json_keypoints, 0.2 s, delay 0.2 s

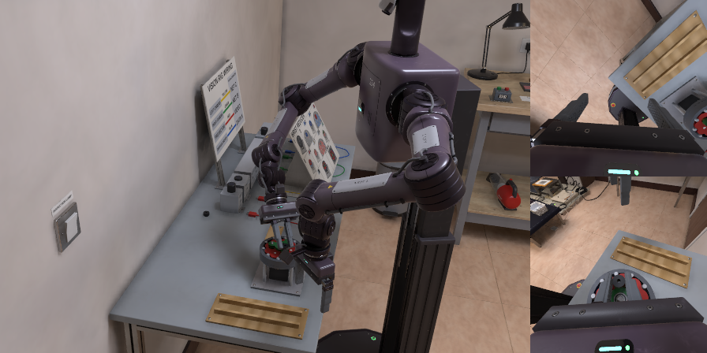R 354 70 143, -12 73 -67, 99 17 0, 22. L 328 322 170, -1 -1 -100, 36 -93 0, 109. Base. Camera 608 1370 1069, -13 -87 -47, -99 13 3
{"right": {"points": [368.0, -17.4, 223.8, 333.0, 66.5, 142.8, 374.0, 73.5, 143.0]}, "left": {"points": [329.1, 322.6, 290.3, 351.3, 261.7, 170.6, 305.2, 381.9, 170.1]}, "base": [0.0, 0.0, 0.000]}

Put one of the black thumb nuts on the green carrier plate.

{"right": {"points": [367.4, -17.9, 224.3, 325.1, 64.7, 143.1, 380.8, 74.1, 143.3]}, "left": {"points": [329.0, 322.5, 290.4, 351.2, 261.6, 170.7, 305.2, 381.8, 170.2]}}
